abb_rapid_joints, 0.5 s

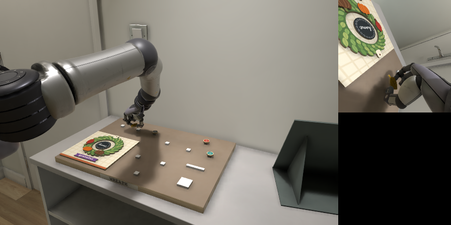R joints 103 16 36 66 1 -33 -104, 598 -24 53, 24 0 -97, 1 100 0, 10, tips 14 22 91, 15 54 92, 5 37 57, -8 34 51. Torso joints 776. Base. Camera -170 -552 495, 83 40 -38, 44 -90 0
MoveAbsJ [103.1,16.2,35.6,65.7,0.8,-32.9,-103.9], vmax, fine, tool0;
g_MoveTo 10.5;
Set_thumb [14.2,22.3,90.7];
Set_index [14.7,53.9,91.8];
Set_middle [5.3,36.8,56.7];
Set_ring [-8.3,34.1,50.8];
Set_torso [776.0];
Set_base [0.0,0.0,0.0];

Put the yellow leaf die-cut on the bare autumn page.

MoveAbsJ [116.3,27.8,30.1,103.6,-2.6,-12.0,-104.1], vmax, fine, tool0;
g_MoveTo 0.0;
Set_thumb [14.1,25.2,89.4];
Set_index [15.2,49.2,90.1];
Set_middle [5.3,36.8,55.6];
Set_ring [-8.3,34.5,49.3];
Set_base [-0.1,0.0,0.0];
